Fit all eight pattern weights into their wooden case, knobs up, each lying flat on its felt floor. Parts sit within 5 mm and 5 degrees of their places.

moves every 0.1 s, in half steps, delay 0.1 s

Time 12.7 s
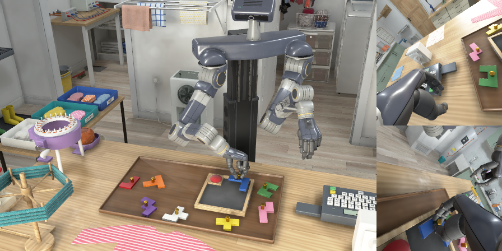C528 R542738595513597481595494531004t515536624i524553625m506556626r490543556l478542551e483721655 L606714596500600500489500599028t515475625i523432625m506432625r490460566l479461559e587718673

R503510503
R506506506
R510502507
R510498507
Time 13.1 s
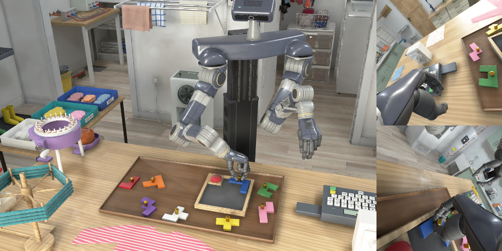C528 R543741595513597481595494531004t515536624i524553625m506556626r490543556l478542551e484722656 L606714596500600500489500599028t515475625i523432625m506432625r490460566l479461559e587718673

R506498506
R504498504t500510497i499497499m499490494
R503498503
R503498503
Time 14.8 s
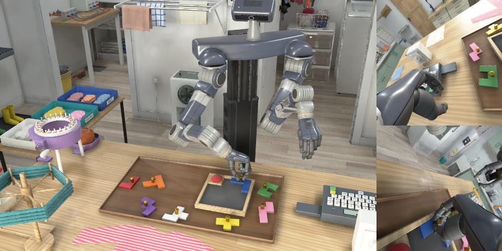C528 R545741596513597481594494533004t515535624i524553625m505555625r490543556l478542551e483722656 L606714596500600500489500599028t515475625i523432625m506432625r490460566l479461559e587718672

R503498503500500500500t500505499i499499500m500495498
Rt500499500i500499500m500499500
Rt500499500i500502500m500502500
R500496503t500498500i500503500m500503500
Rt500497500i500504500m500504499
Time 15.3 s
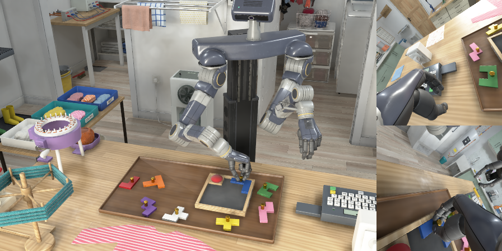C528 R545741596513597481594494533007t515533625i524554625m506556626r490543556l478542551e483722656 L606714596500600500489500599028t515475625i523432625m506432625r490460566l479461559e587718673

Rt500492500i500510500m500509499r500499502l500499501
Rt500491500i500512500m500512499r500500504l501497503
Rt500495500m500508500r500499503l501498505
Rm501503500r500498506
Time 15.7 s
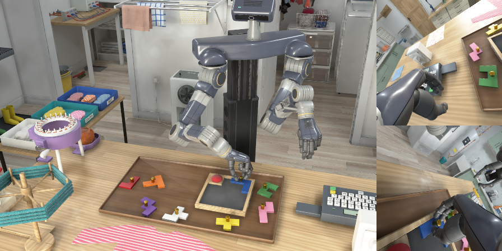C528 R545741596513597481594494533022t515527625i524563625m506565625r490542558l478541552e483722656 L606714596500600500489500599028t515475625i523432625m506432625r490460566l479461559e587718673

Rr500498505l500500502
R503488503l500501503
R503470503r500500502
R496458501500508500500r500500502l500500503
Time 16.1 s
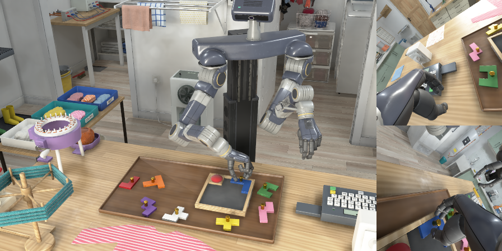C528 R545740596513597481594494533028t515525625i524568625m506568625r490540564l478539556e483721655 L606714596500600500489500599028t515475625i523432625m506432625r490460566l479461559e587718672

R486456503501520501500r500500502
R469464506501536501500
R449478507503554500500
R431490506506568500500l501500501
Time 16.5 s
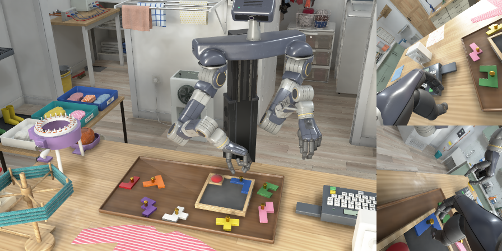C528 R541732596509598480598495519028t515525625i524568625m507568625r490540566l478539559e481721656 L606714596500600500489500599028t515475625i523432625m506432625r490460566l479461559e587718672

R415496504507576501500e496526565
R407498505504578501500e501524565
R404498505506578500500
R404498505506580500500
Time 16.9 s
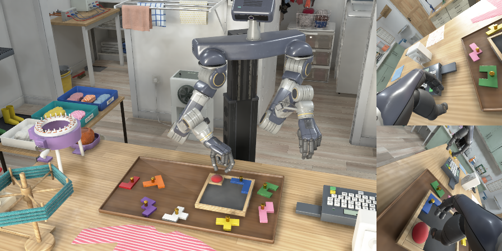C528 R522730597498598482593495464028t515525625i524568625m507568625r490540566l479539560e481727671 L606714596500600500489500599028t515475625i523432625m506432625r490460566l479461559e587718672

R404498505504580499500
R404498505504578499500
R402498503506578497500
R402498503504580496500e506504514
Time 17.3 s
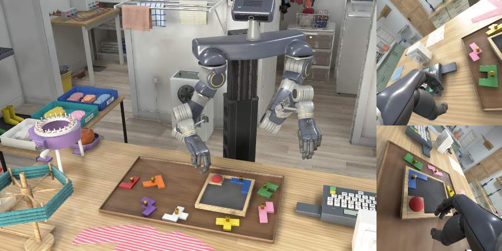C528 R500730598491599489556496417028t515525625i524568625m507568625r490540566l479539560e485731680 L606714596500600500489500599028t515475625i523432625m506432625r490460566l479461559e587718672

R402498503501580496500e502502510
R402498503501578496500e499500501
R402498503501578496500e493496493
R402498503501580496500e487492488
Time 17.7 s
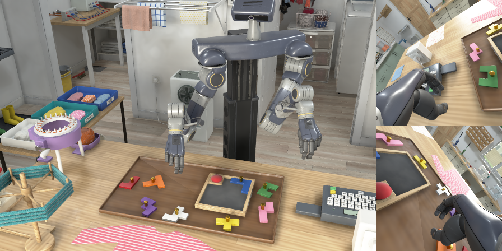C528 R478730598492600497498497400028t515525625i524568625m507568625r490540566l479539560e486732682 L606714596500600500489500599028t515475625i523432625m506432625r490460566l479461559e587718672

R402498503501580496500
R401498505499580496500
R401498505499578496500
R407498505497576497500
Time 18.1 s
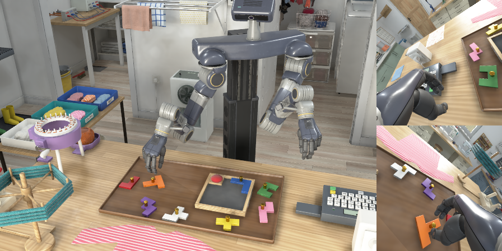C528 R456730599496600501441498419028t515525625i524568625m507568625r490540566l479539560e483730678 L606714596500600500489500599028t515475625i523432625m506432625r490460566l479461559e587718672

R415496504497572497500e473474468
R431506503497562497500e478478474
R449524501497550500500e493490482
R470532502497534500500
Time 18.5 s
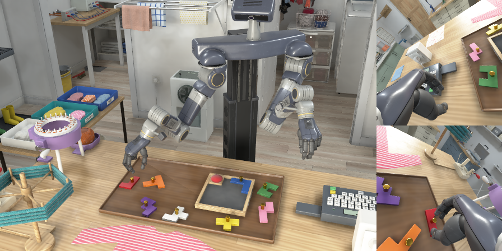C528 R437731600500600501408500461028t515525625i524568625m507568625r490540566l479539560e478725672 L606714596500600500489500599028t515475625i523432625m506432625r490460566l479461559e587718673

R486528503497518500500
R496518501500508500500
R500508503
hold
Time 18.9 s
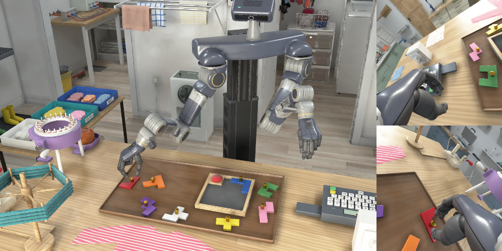C528 R433737600500600500403500478028t515525625i524568625m507568625r490540566l479539560e479726671 L606714596500600500489500599028t515475625i523432625m506432625r490460566l479461559e587718672

hold
hold
R503510503t500506500i500496500m500496500
R503522503
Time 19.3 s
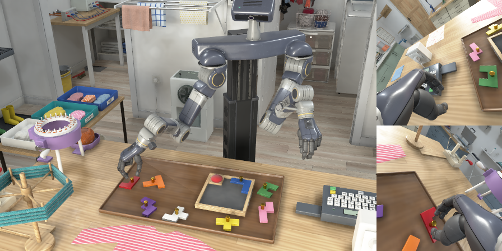C528 R433738600500600500403500478028t515525625i524568625m507568625r490540566l479539560e479726671 L606714596500600500489500599028t515475625i523432625m506432625r490460566l479461559e587718672

R500526503i500496500m500496500
R500522503t500505500i500496500m500495500
R503514503t500505500i500496500
Rt500505500i500496500m500495500
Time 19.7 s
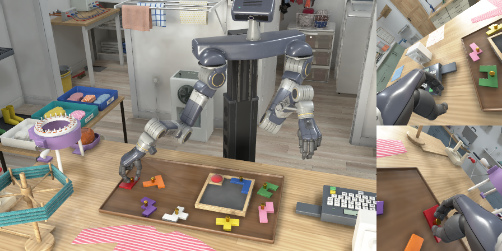C528 R433743600500600500403500477016t515532625i524563625m507562625r490540566l479539560e481728673 L606714596500600500489500599028t515475625i523432625m506432625r490460566l479461559e587718672

Rt500505500i500496500m500495500
Rt500505500i500496500m500495500
Rt500500499i500496500m499500500
Rt500500499i500495500
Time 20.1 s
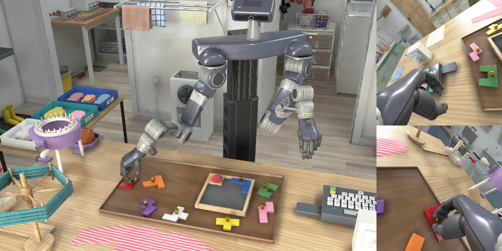C528 R433744600500600500403500477007t515536625i524558625m507559626r490540566l479539560e482728673 L606714596500600500489500599028t515475625i523432625m506432625r490460566l479461559e587718672

Ri500497500m500501499
Rt500508499i499499500m500496499r500500499l500500499
Rt501512497i499498498m500494498r500500497l500500497
Rt501510498i499499499m500495499
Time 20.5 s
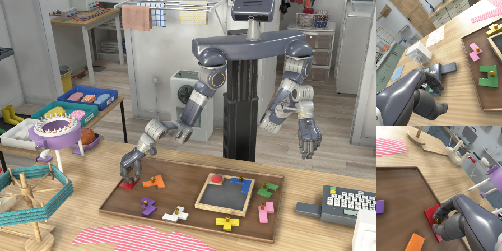C528 R433744600500600500403500477006t515536625i524556626m506559625r490540566l479539559e482728673 L606714596500600500489500599028t515475625i523432625m506432625r490460566l479461559e587718672

R500498503t501510497i499497498m500495498r500500497
Rm500494498r500500497l501501498
Rl501501498
Rr500500497l501501498
R501484501t501510497i499496499r500500497l500500498
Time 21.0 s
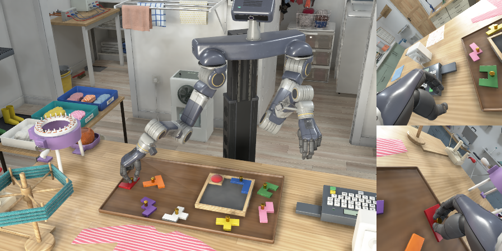C528 R433744600500600500403500477005t515538624i524557625m506558626r490540561l479540555e482728673 L606714596500600500489500599028t515475625i523432625m506432625r490460566l479461559e587718672

R501462501m500494497l500500498
R506446503499492501500m500493497r500501497l500500498
R513444501499480501500t501511496i499494498m500492496l500501498
R525452500500464500500e485492507
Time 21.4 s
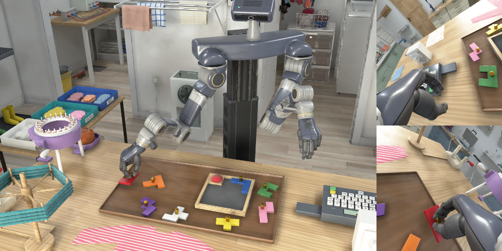C528 R433736600500600500404499473005t515538624i524557625m507559626r490541558l479541553e480727672 L606714596500600500489500599028t515475625i523432625m506432625r490460566l479461559e587718672

R539466494500446503500m499492496r500501498l500501498e493500519
R554482490500434503500e503508525
R565492487499426501500
R570496487499422501500r499502499
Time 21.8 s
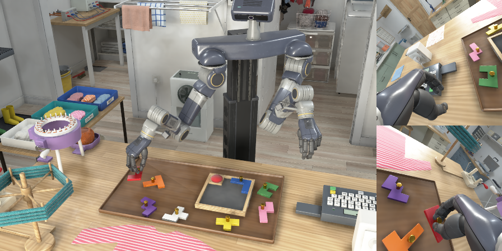C528 R443731598498600500423498436004t516538624i524557625m506558625r490542556l478542551e479727675 L606714596500600500489500599028t515475625i523432625m506432625r490460566l479461559e587718673

R573496487499422501500
R572496489497422500500
R570498487497420500500e492498509
R570498487497420500500e484492502
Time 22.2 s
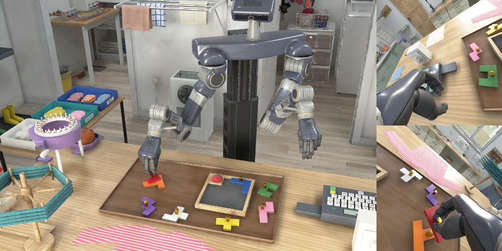C528 R458730595498600497473497404004t516538624i524557625m506558625r490543555l478542551e481729679 L606714596500600500489500599028t515475625i523432625m506432625r490460566l479461559e587718673

R570496487497422500500e481486493
R570496487497422500500
R570498487499420499500
R570498487499420499500
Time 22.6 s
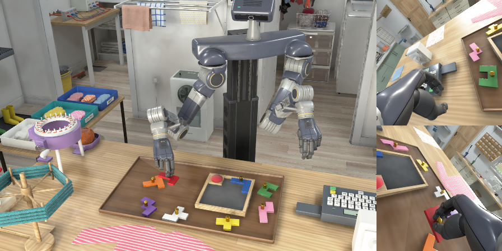C528 R473730591500600495532496405004t516539624i524557625m506558625r490543555l478542551e477726678 L606714596500600500489500599028t515475625i523432625m506432625r490460566l479461559e587718672

R572496486499422499500
R572496486499422499500
R570496487497422497500
R570498487497422497500e489460439
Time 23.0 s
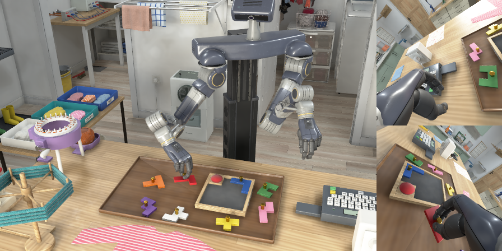C528 R489730587503600496580495440004t516539624i524557625m506558625r490543555l478542551e473720669 L606714596500600500489500599028t515475625i523432625m506432625r490460566l479461559e587718673

R572498486499422499500t499510496i499495498m500492496e494456431
R568496487499424499500e504456426
R562496488500428497500e511454428
R551500491500438497500e506450439
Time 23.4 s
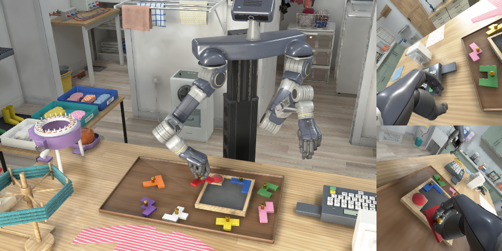C528 R504731584507600498600493494004t515538624i524556625m506558625r490543555l478542551e472712655 L606714596500600500489500599028t515475625i523432625m506432625r490460566l479461559e587718673

R538508495499452499500e506460453
R524518498499468499500
R511530500499482499500
R504528501500492500500
